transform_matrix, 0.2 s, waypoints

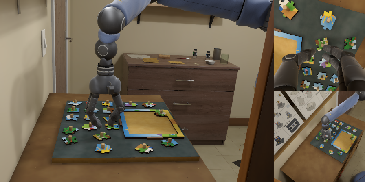R 792 4 77, -1 0 -100, 97 22 -1, 22, tips 0 -23 177, 15 21 178, -15 22 178. Base. Camera 783 990 510, -10 -95 -30, -99 8 7
matrix: -0.223 0.975 -0.013 0.792 0.975 0.223 0.001 0.004 0.004 -0.012 -1.000 0.077; gripper: 0.022; thumb: 0.000 -0.023 0.177; index: 0.015 0.021 0.178; middle: -0.015 0.022 0.178
base: 0.000 0.000 0.000

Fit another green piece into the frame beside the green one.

matrix: -0.176 0.984 0.005 0.798 0.984 0.176 0.000 0.010 -0.001 0.004 -1.000 0.071; gripper: 0.023; thumb: 0.000 -0.024 0.177
base: 0.000 0.000 0.001
